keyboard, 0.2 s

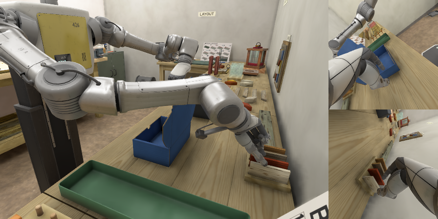R 275 320 447, 56 79 -26, 42 0 91, 18, tips 15 27 134, 16 75 136, 7 47 80, -11 43 71. L 46 260 799, -2 100 -4, 42 5 91, 18, tips 15 -27 134, 16 -75 135, 7 -47 81, -11 -43 71. Base. Camera 407, 0 37 93, 100 0 0

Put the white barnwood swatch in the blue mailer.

R> f17 x8 thumb 1 5 0 index 0 -4 0 L> x1
